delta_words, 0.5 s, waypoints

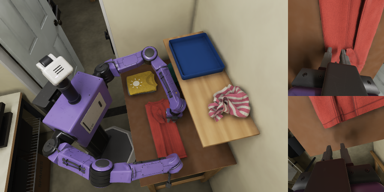R 29 1165 206, -14 99 0, 99 14 2, 27. L 80 1165 522, -14 99 0, -99 -14 -2, 27. Base. Camera 1223, -7 85 52, 100 8 0

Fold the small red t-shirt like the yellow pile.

R left 8 down 1 away 32 tipnear 2 cw 29 tipright 3 open 6 L right 21 down 2 near 76 tipnear 2 cw 29 tipright 3 open 6 B500500500
